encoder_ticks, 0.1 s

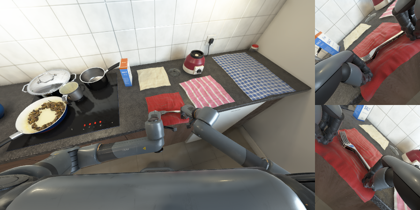R joints -8 50 -35 128 13 -55 35, 442 -179 917, 3 1 -100, 94 34 3, 0, tips 16 46 124, 24 51 125, 6 49 125, -13 48 121. L joints 21 29 -74 117 -12 -89 85, 410 -9 916, 5 -1 -100, -100 -5 -4, 0, tips 15 -48 122, 24 -53 125, 6 -52 124, -13 -47 121. Torso joints 776. Base. Head -2 55. Camera 121 -2 1520, 57 -2 -82, -3 -100 0
1962,2614,1653,3506,2192,1426,2441,0,16,46,124,24,51,125,6,49,125,-13,48,121,2291,2381,1208,3380,1917,1041,3013,0,15,-48,122,24,-53,125,6,-52,124,-13,-47,121,776,0,0,2048,2026,2675

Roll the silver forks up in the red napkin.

1962,2614,1652,3504,2194,1427,2440,0,22,82,104,22,28,114,6,37,119,-13,48,121,2291,2381,1207,3377,1918,1042,3012,0,22,-78,105,22,-33,115,6,-42,119,-13,-47,121,776,0,0,2048,2027,2675
